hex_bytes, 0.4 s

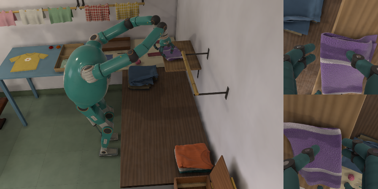R 156 996 1571, 21 98 6, -92 21 -32, 42, tips 0 -30 145, 12 29 146, -12 29 147. L 111 1002 1698, 18 98 5, 93 -19 31, 60, tips 0 39 145, 12 -38 146, -12 -38 146. Base. Camera 2170, -3 67 74, 100 5 0

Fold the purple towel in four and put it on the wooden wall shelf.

7F180E83B800800800AA38008008008008008008008008008077FD822800800800864800800800800800800800800800800800800
